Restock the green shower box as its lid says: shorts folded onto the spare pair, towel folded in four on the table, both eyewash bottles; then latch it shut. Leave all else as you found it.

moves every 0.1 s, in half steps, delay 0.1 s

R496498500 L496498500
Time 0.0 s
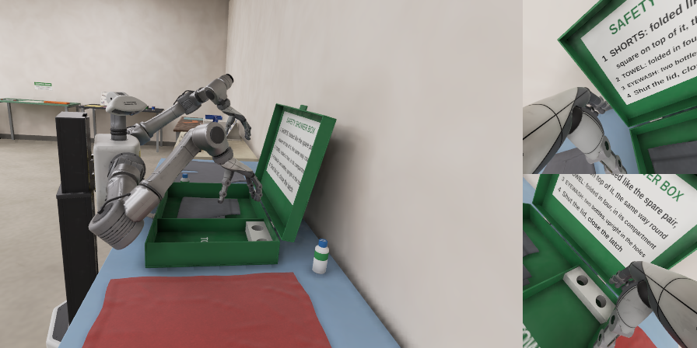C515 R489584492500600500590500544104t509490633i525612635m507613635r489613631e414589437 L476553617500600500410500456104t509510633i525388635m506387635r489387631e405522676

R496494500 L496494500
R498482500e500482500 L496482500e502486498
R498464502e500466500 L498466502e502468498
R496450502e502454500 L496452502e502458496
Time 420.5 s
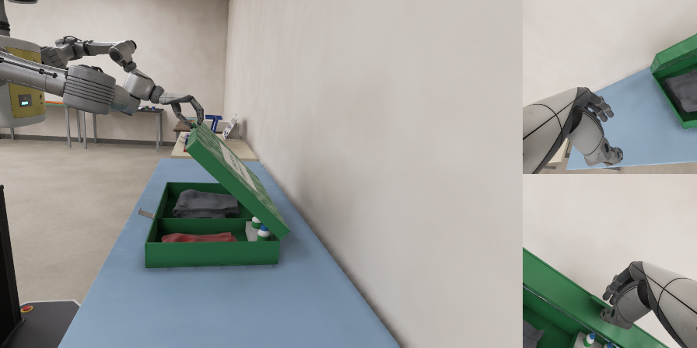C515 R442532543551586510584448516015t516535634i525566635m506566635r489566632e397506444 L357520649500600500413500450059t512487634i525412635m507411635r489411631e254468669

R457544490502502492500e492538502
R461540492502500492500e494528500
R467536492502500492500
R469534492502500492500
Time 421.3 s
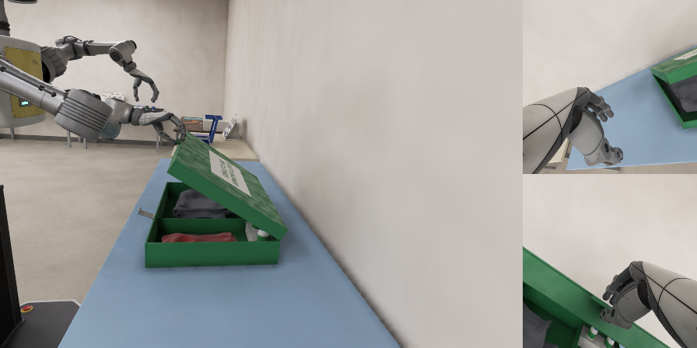C515 R427548540561579512577438515015t516535635i525566635m506566635r489566632e394521443 L357520649500600500413500450059t512487634i525412635m507411635r489411631e254467669

R490512497
Rt501506499
hold
hold
R496504496500502496500e502498502
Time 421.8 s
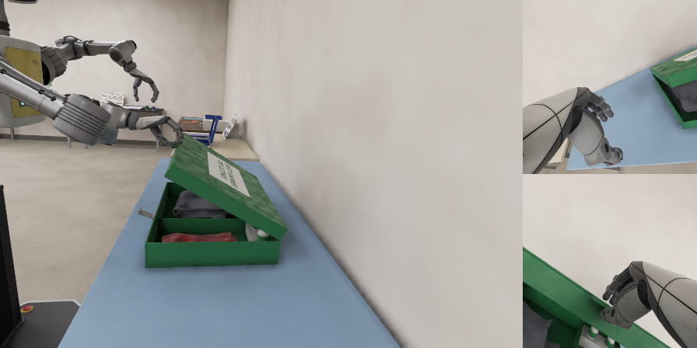C515 R425551540563577513575436515015t516535635i525566635m506566635r489566632e393524443 L357520649500600500413500450059t512487634i525412635m507411635r489411631e254467669

R492512496t501506498
R488520497502500494500
R484528495501500490500t501505498
R478538493501500488500
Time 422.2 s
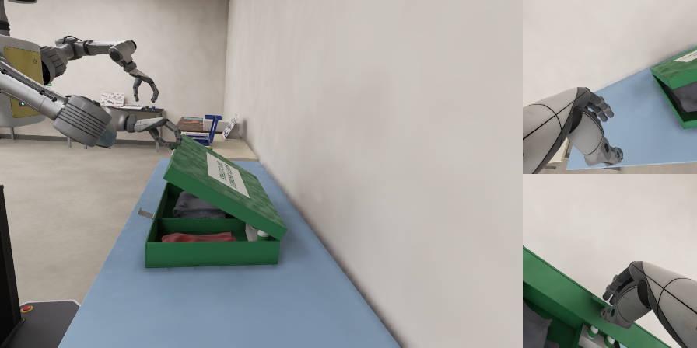C515 R424553540564576512574434514014t516536634i525566635m506566635r489566632e392525444 L357520649500600500413500450059t512487634i525412635m507411635r489411631e254467669

R476542493503500488500e486534505
R474546494503500486500t501504499e486534507
R476548493503500486500e484536509
R476550493503500486500e482540509
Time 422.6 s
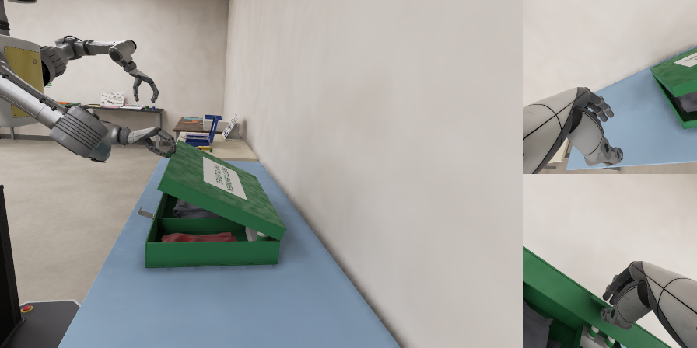C515 R419562539572568514567427513014t516536634i525566635m506566635r489566632e389533445 L357520649500600500413500450059t512487634i525412635m507411635r489411631e254467669

R478548493503500486500
R478548493503500486500e472548504
R480550493501500486500t501505499e464558498
R480552493503500486500e458562496
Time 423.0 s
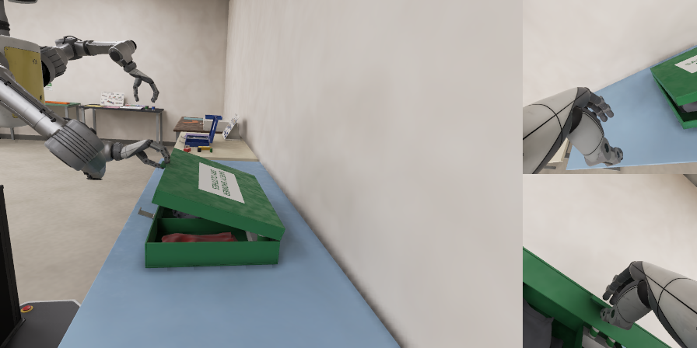C515 R414572538578560515559420511015t516535634i525566635m506566635r489566632e385542446 L357520649500600500413500450059t512487634i525412635m507411635r489411631e254467669

R482550495503500486500e454562497
R484548495503500486500t501506499e454556497
R486548495503500486500e456552499
R488548495503500488500
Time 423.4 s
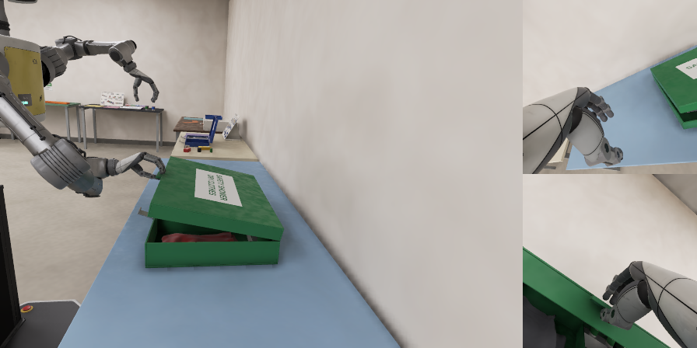C515 R410583537584552516551414510016t516534634i525566635m506566635r489566632e375555445 L357520649500600500413500450059t512487634i525412635m507411635r489411631e254467669

R490544495501500488500t501507499
R492540496501500488500
R492536496501500490500
R494532496502500492500
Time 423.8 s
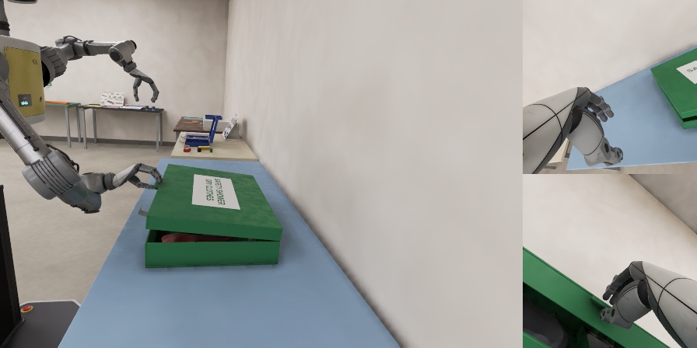C515 R408592536588545517544411509015t516535635i525566635m506566635r489566632e369562446 L357520649500600500413500450059t512487634i525412635m507411635r489411631e254467669

R494528496502500492500t501507498
R496522496502500494500
R498520498502500496500
R498518498502500496500e480516505
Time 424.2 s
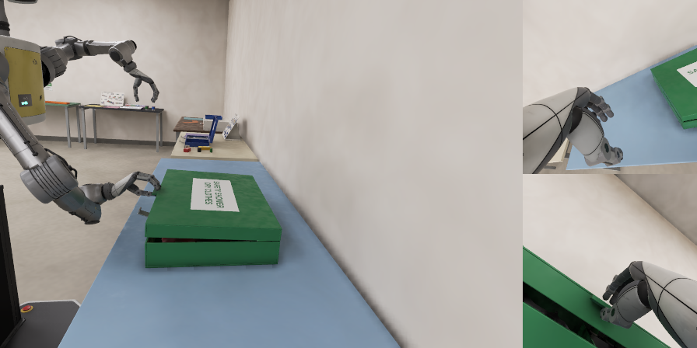C515 R407599536591538517538408507014t516536635i525566635m506566635r489566632e365566449 L357520649500600500413500450059t512487634i525412635m507411635r489411631e254467669

R496514496502500496500t501506498e478518501
R498510498500500496500e486512503
R498508498500500496500
R498506498
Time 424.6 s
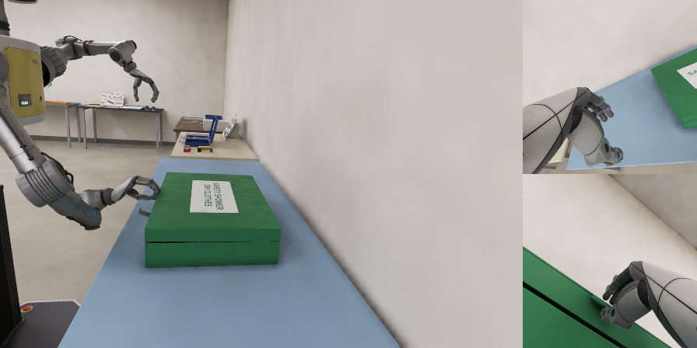C515 R406603536592536518535407507014t516536634i525566635m506566635r489566632e362569449 L357520649500600500413500450059t512487634i525412635m507411635r489411631e254467669

R498504498
hold
hold
hold
R486498495t500502499i500502500m500502500r500502500
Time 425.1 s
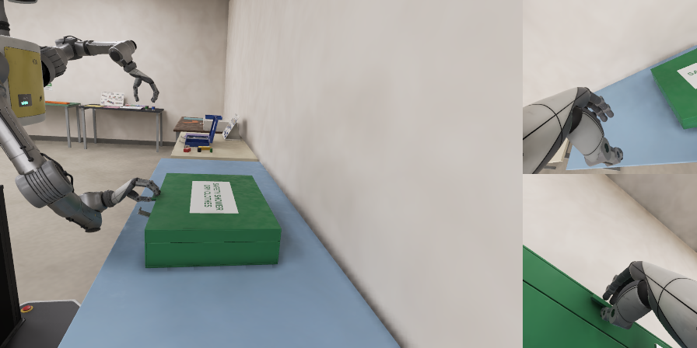C515 R406604536592534518534406507013t516537634i525566635m506566635r489566632e361570450 L357520649500600500413500450059t512487634i525412635m507411635r489411631e254467669

R471496492t500501499
R467496490t500498499i500504500m500504500r500504500
R471496490t500499500i500502500m500501500r500502500
R479498489t499494501i500504500m500504500r500504500e485508491
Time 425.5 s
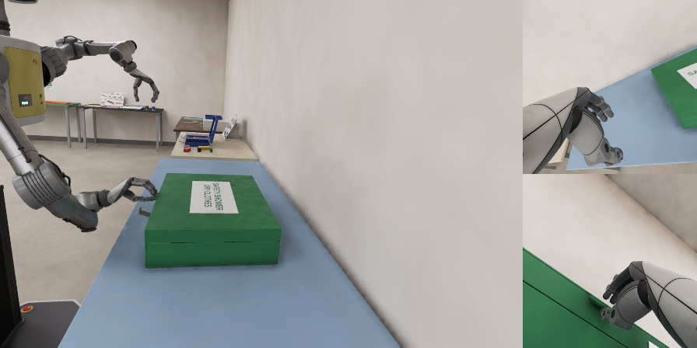C515 R402604535592535518534406507015t516537633i525568635m506568635r489568632e359571449 L357520649500600500413500450059t512487634i525412635m507411635r489411631e254467669

R487500491i500502500m500502500r500502500
R495506486t499493501i500505500m500505500r500505500
R499514478t499497500i500501500m500501500r500501500
R502520468t499495500i500504500m500504500r500504500
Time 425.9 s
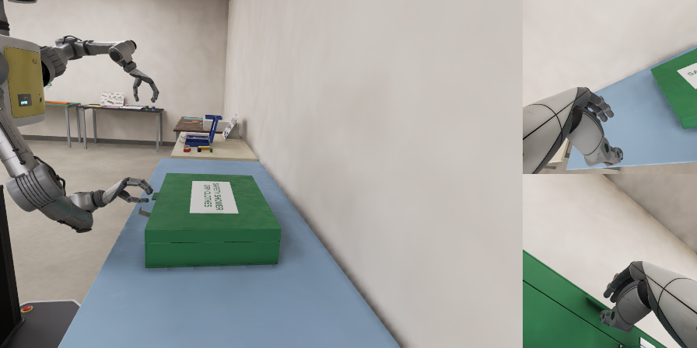C515 R399604533592535518534406507025t515531634i525572635m506572635r489572632e357572446 L357520649500600500413500450059t512487634i525412635m507411635r489411631e254467669

R504522462t500499500i500501500m500501500r500501499
R506520458t499496500i500504500m500504500r500504500
R505516456t500498500i500501500m500501500r500501500
R505508456t499495500i500504500m500504500r500504500
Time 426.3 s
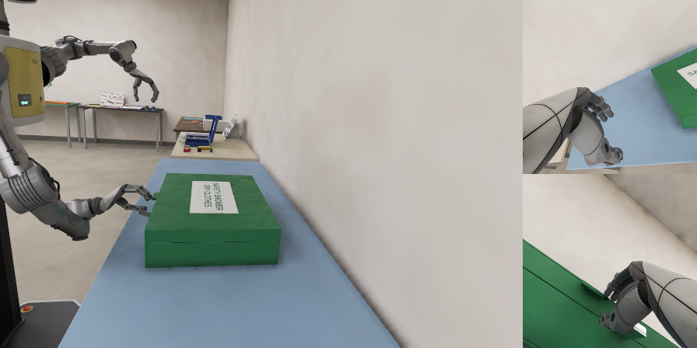C515 R400609526592534518534406507032t515527634i525576636m506575635r489575631e355572442 L357520649500600500413500450059t512487634i525412635m507411635r489411631e254467669

R508502457t500498500i500499500m500501500r500501500e506486474
R508498457t499496500i500503500m500504500r500504500
R508496457t500499500i500501500m500501500r500501500
R505494456t499497500i500503500m500504500r500504500
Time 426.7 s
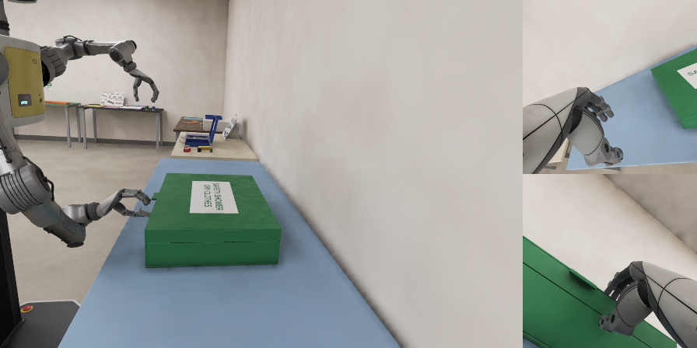C515 R402610517592534518534406507039t514523634i525578636m506578635r489578631e356569435 L357520649500600500413500450059t512487634i525412635m507411635r489411631e254467669

R508492457
R504494472m500502500
hold
hold
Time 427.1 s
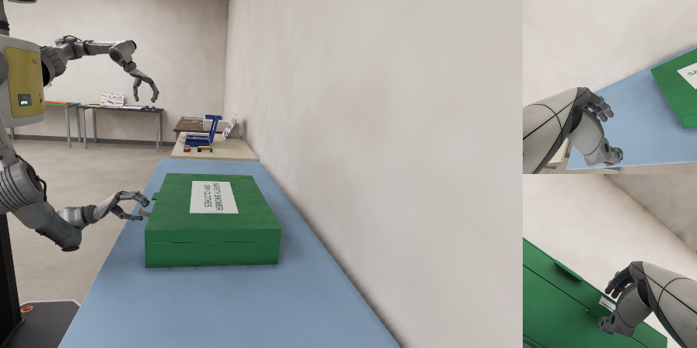C515 R403609509592535518534406507045t514521634i525581636m506582635r489582632e356566429 L357520649500600500413500450059t512487634i525412635m507411635r489411631e254467669

hold
hold
hold
R500500498
hold
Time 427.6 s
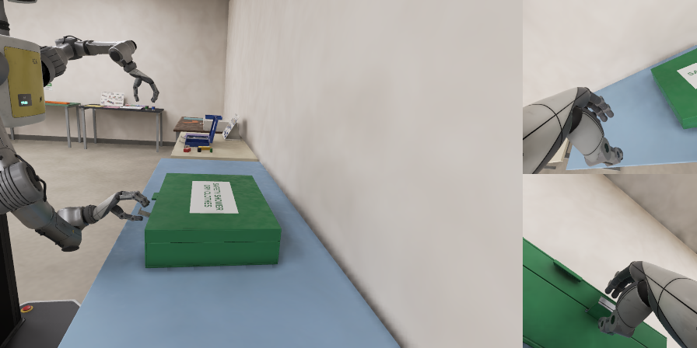C515 R404609509592535518534406507045t514520634i525581636m506582635r489582631e356566429 L357520649500600500413500450059t512487634i525412635m507411635r489411631e254467669

hold
hold
R498492498
R498488496
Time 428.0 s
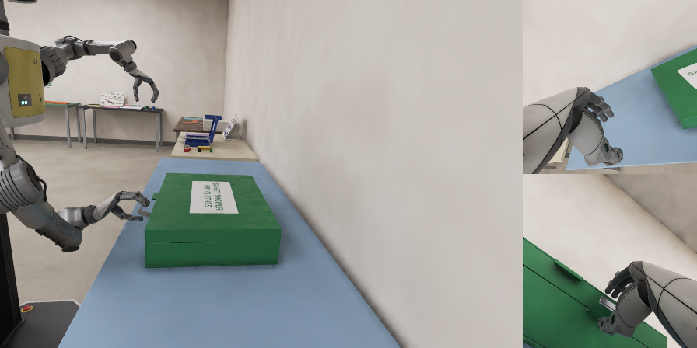C515 R404609509592535518534406507045t514520634i525581636m506582635r489582631e356566429 L357520649500600500413500450059t512487634i525412635m507411635r489411631e254467669

R500486496
R500486498
R502484500
R502482500e512492499
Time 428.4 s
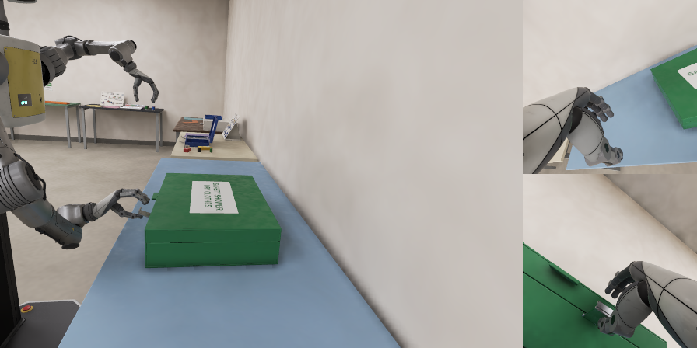C515 R404606509592535518534406507047t513519634i525581636m506582635r489582631e356565428 L357520649500600500413500450059t512487634i525412635m507411635r489411631e254467669

R504482498e512490499
R504484498e510492499
R506484500t501506499
R506484500
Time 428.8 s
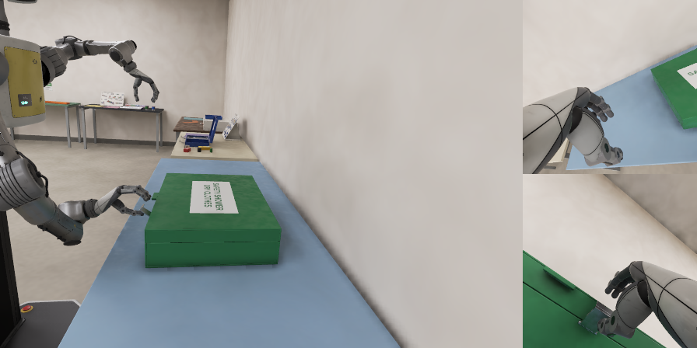C515 R405603509592535518534406507047t513518634i525581636m506582635r489582631e358563427 L357520649500600500413500450059t512487634i525412635m507411635r489411631e254467669

R508486500
R508488500t500502500
R508488500
R508488500
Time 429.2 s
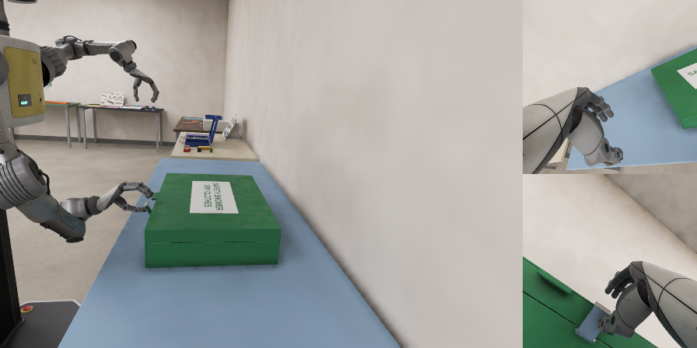C515 R407601510592535518534406507045t514521634i525581636m506582635r489582631e360562426 L357520649500600500413500450059t512487634i525412635m507411635r489411631e254467669

R510490499
R510492499
R508494500
R506494500t500500501
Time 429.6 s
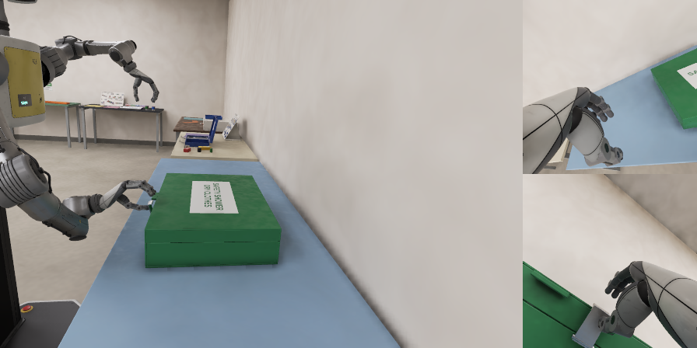C515 R409599510592535518534406507044t514521634i525581636m506582635r489582631e361561426 L357520649500600500413500450059t512487634i525412635m507411635r489411631e254467669

R506494500
hold
R502498498t500499500
R502498498t500499499
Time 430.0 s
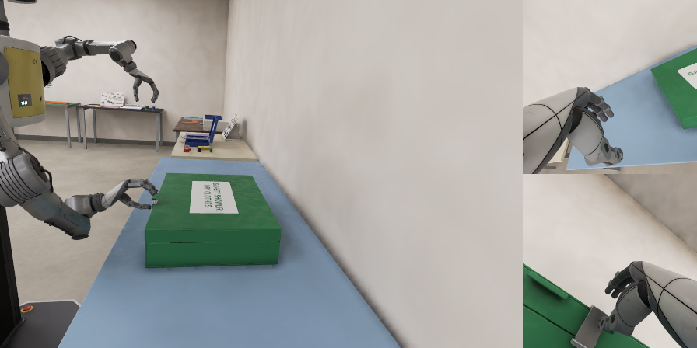C515 R410598510592535518534406507044t514521635i525581636m507582635r489582631e362560426 L357520649500600500413500450059t512487634i525412635m507411635r489411631e254467669

hold
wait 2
R500498498
R502496498
R504496498
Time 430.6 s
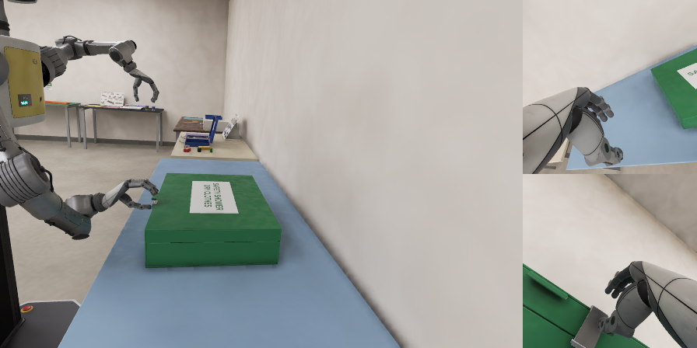C515 R411598510592535518534406507045t514520634i525581636m506582635r489582631e362560426 L357520649500600500413500450059t512487634i525412635m507411635r489411631e254467669

R504498498
R502498500
R502498500
hold
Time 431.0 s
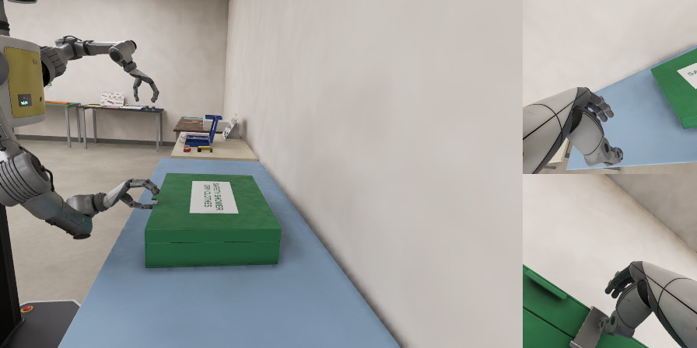C515 R412598511592535518534406507046t514520634i525581636m506582635r489582631e362560426 L357520649500600500413500450059t512487634i525412635m507411635r489411631e254467669

R502498498
hold
hold
R492498496t500499501i500502500m500502500r500502500 Lt500502500i500498500m500499500r500498500
R482498493
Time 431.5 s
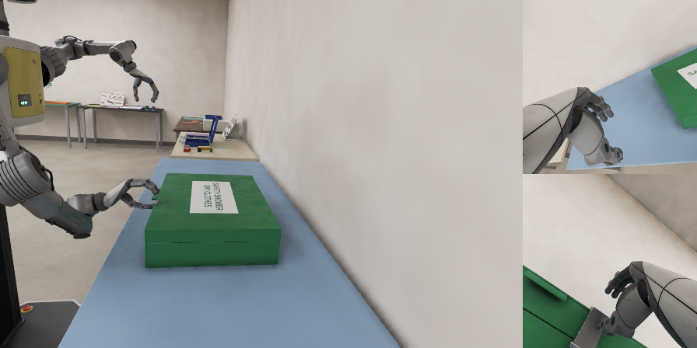C515 R412597511592535518534406507046t513519634i525581636m506582635r489582631e362559426 L357520649500600500413500450059t512487634i525412635m507411635r489411631e254467669

R476498493t499496500i500505500m500504500r500504500 Lt499504500i500496500m500497500r500496500
R474496494t500499500i500501500m500501500r500501500e496502498 Lt500501500i500499500m500499500r500499500
R476496493t499497500i500504500m500503500r500503500e498500500 Lt499504500i500496500m500496500r500496500
R478496493t500499500i500501500m500501500r500501500 Lt500501500i500499500m500498500r500499500
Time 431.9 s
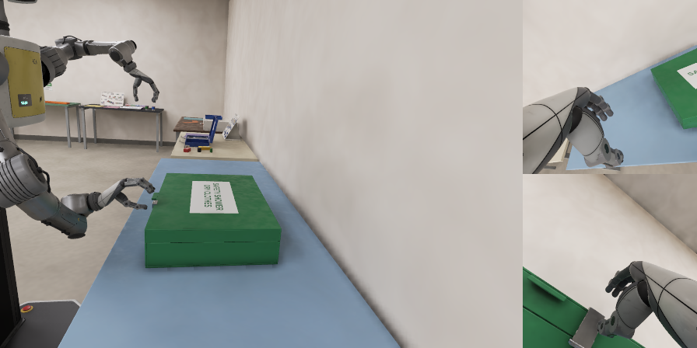C515 R407597510592535518534406507052t513517634i525585636m507585635r489585631e361560425 L357520649500600500413500450064t512489634i525409635m507409635r489408631e254467669

R478494493500500502500t499496500i500504500m500504500r500504500 Lt499504500i500496500m500495500r500496500
R478492493500500506500t500499500i500501500m500501500r500501500 Lt500501500i500499500m500499500r500499500
R478490493498500508500t499496500i500504500m500504500r500504500 Lt499505500i500495500m500496500r500496500
R480490493499500510500t500499500i500501500m500501500r500501500 Lt500502500i500498500m500499500r500499500
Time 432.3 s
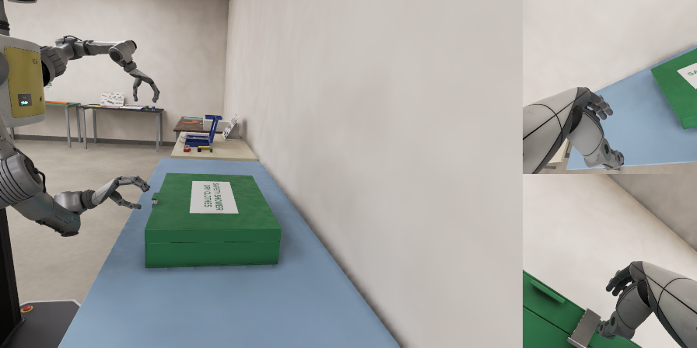C515 R403596509591537518537407507058t513514634i525588636m507588635r489588631e360560423 L357520649500600500413500450071t512492634i525406635m507405635r489405631e254467669

R479490491499500510500t499496500i500504500m500505500r500505500 Lt499505500i500495500m500495500r500495500
R479488491498500508500t500499500i500501500m500501500r500501500 Lt500502500i500498500m500498500r500498500
R479484491498500508500t499495500i500504500m500504500r500504500 Lt499505500i500496500m500495500r500495500
R481484491498500508500t500498500i500502500m500502500r500502500 Lt500502500i500498500m500498500r500498500
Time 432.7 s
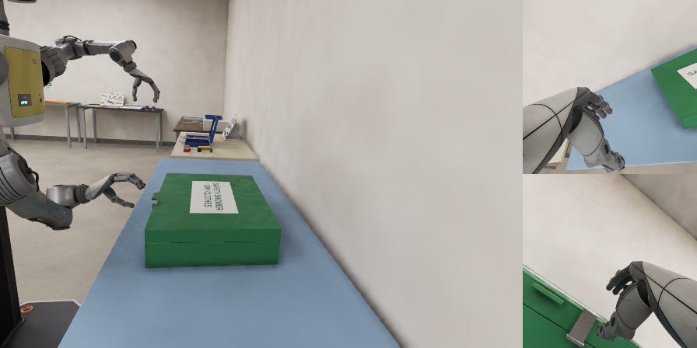C515 R398594507588544517543410509064t512511634i525591636m507591635r489592632e358559420 L357520649500600500413500450079t511497634i525401635m507401635r489401631e254467669

R481484489498500508500t499495499i500505500m500505500r500505500e503490488 Lt499504500i500496500m500495500r500496500
R479482489498500508500t500498499i500502500m500502500r500503500 Lm500498500
R481478489498502508500t499495500i500505500m500505500r500505500 Lt499504500i500496500m500496500r500496500
R483478487498502508500t500498500i500502500m500502500r500501500
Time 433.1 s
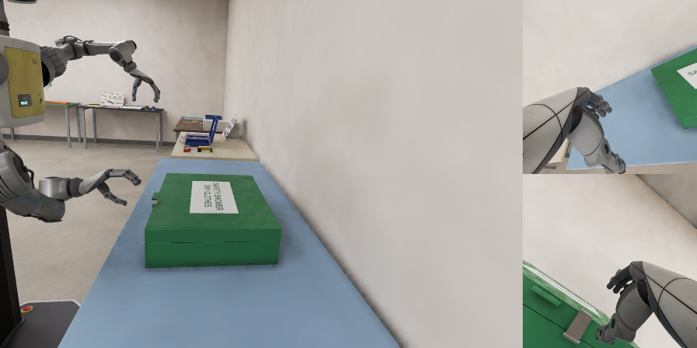C515 R394591506585550516549414510072t511507634i525595636m507595635r489596632e358557417 L357520649500600500413500450088t510501634i525397635m507397635r489397631e254467669

R481478487498500508500t499496500i500504500m500504500r500504500 Lt499503500i500496500m500496500r500496500
R481478489498500508500t500498500m500502500r500502500e489492481
R483476487498500508500t499495500i500505500m500505500r500505500e487494481 Lt500503500i500497500m500496500r500496500
R483476487500500508500t500498500i500502500m500502500r500502500e491490480
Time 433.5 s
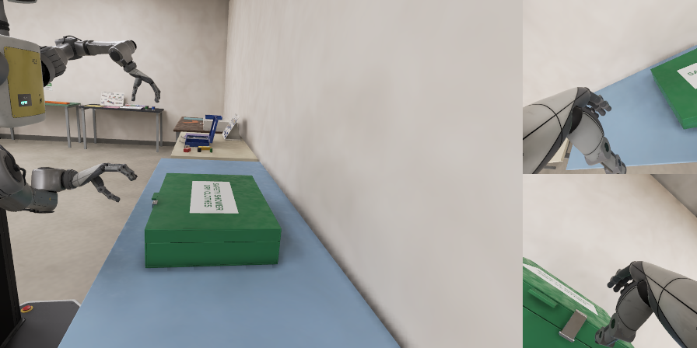C515 R391586503581556515555417511080t511503634i525599636m507599635r489600632e357555413 L357520649500600500413500450096t510505634i525392635m507393635r488393631e254467669

R483474487500500508500t499496500i500504500m500504500r500504500e497488484 Lt500503499i500497500m500496500r500497500
R485472487498500508500t500498500 Lr500498500
R485472487498500508500t499495500i500505500m500506500r500506500 Lt500503499i500497500m500497500r500497500
R485472485498500508500t499493500i500507500m500508500r500508500
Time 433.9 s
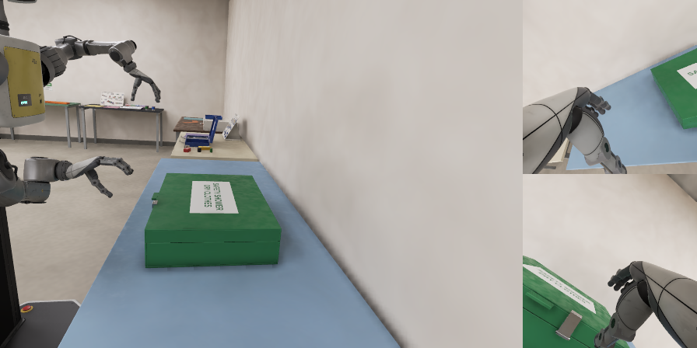C515 R387581501577562515561421511089t510499634i525604636m507603635r489604632e355553409 L357520649500600500413500450103t509508633i525389635m507389635r488389631e254467669

R489482489t499492499i500508499m500508500r500508500 Lt500502500r500498500
hold
R498498498500502500500
hold
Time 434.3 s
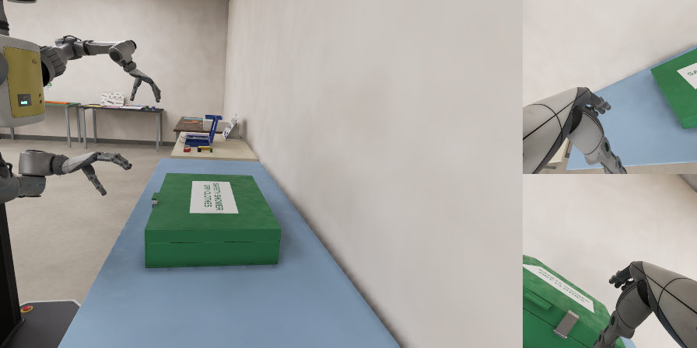C515 R386578499575564514563423512104t509490633i525612635m507612635r488613632e354551407 L357520649500600500413500450104t509510633i525389635m507388636r488387632e254467669

hold
hold
R498500498
hold
